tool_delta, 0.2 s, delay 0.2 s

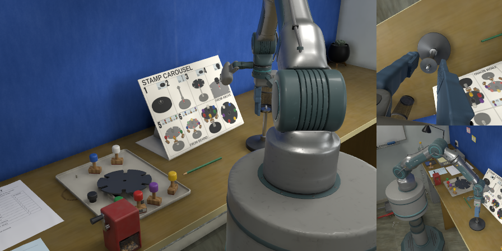R 248 613 1398, 0 100 0, -100 0 -3, 45. Base. Camera 755, -1 43 90, 100 1 0

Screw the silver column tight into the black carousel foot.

R518491499500500391500 B500500500
